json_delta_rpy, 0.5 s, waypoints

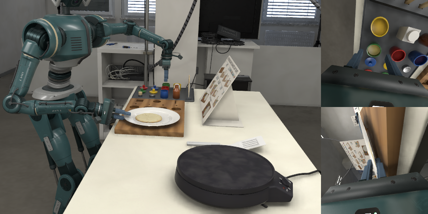R 456 -139 891, 83 51 -24, -20 -12 -97, 13. L 376 498 931, 0 1 -100, 34 -94 -1, 64. Base. Camera 1208 -1494 1432, -38 87 -30, 91 41 3

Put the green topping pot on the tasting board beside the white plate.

{"right": {"position": {"x": -30.5, "y": -17.9, "z": 3.2}, "rotation": {"roll": 0.8, "pitch": -0.6, "yaw": 0.0}}, "left": {"position": {"x": -0.3, "y": 0.1, "z": 0.3}, "rotation": {"roll": -0.4, "pitch": -0.2, "yaw": 0.3}}, "base": {"forward": 0.0, "left": -0.1, "turn_left": 0.0}}
